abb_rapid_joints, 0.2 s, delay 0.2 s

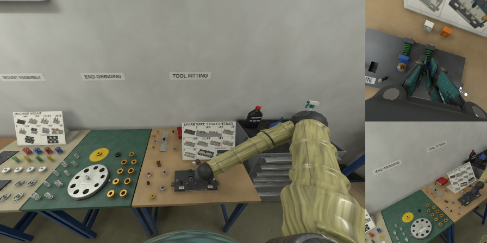R joints 97 58 44 137 -147 -69 113, 530 -266 934, 42 -11 -90, -26 -97 0, 11. Torso joints 833. Base. Head -17 36. Camera 134 -27 1698, 78 -24 -58, -29 -96 0
MoveAbsJ [97.0,57.5,44.0,137.2,-146.6,-68.8,112.8], vmax, fine, tool0;
g_MoveTo 11.4;
Set_torso [832.8];
Set_base [0.0,0.0,0.0];
Set_head [-17.1,35.6];

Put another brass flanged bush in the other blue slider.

MoveAbsJ [96.9,57.5,44.0,137.2,-146.6,-68.8,112.8], vmax, fine, tool0;
g_MoveTo 26.4;
Set_base [-0.1,0.0,0.0];
Set_head [-17.0,35.6];
